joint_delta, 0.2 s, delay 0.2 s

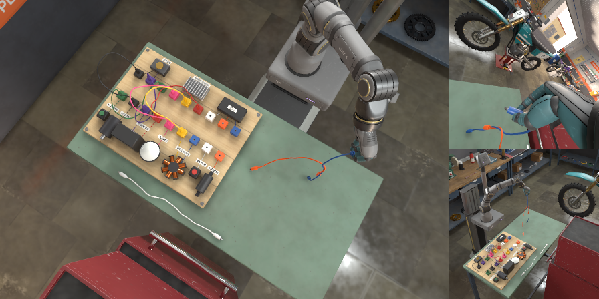R joints 18 20 73 64 -26 72 1, 446 270 371, 6 -6 -100, 72 69 0, 2, tips 14 28 104, 13 47 106, 6 38 52. Torso joints 531. Base. Camera 787 75 1159, -20 -12 -97, -53 85 0

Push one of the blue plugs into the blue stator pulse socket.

R514506523504488498379499t502520492i504479490m500500501 B500500500
